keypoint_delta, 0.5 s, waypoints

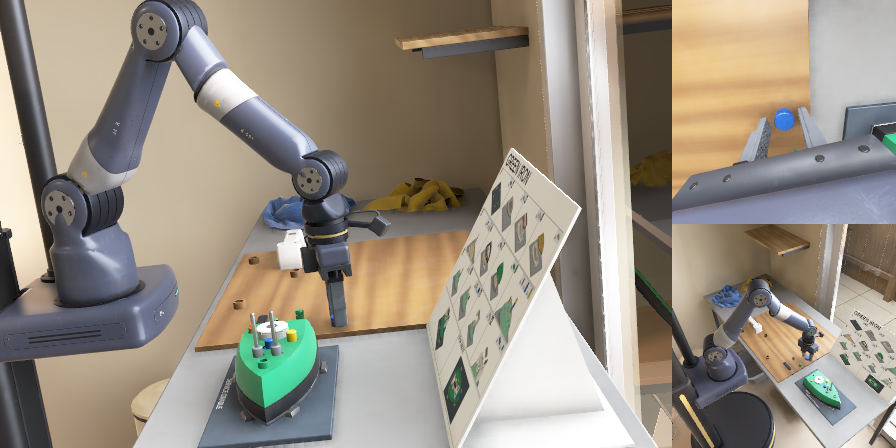R -51 442 1312, 0 100 0, 15 0 -99, 40. Base. Camera 1269, -3 22 97, 99 12 0

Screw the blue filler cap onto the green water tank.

R500502500504499475496499526
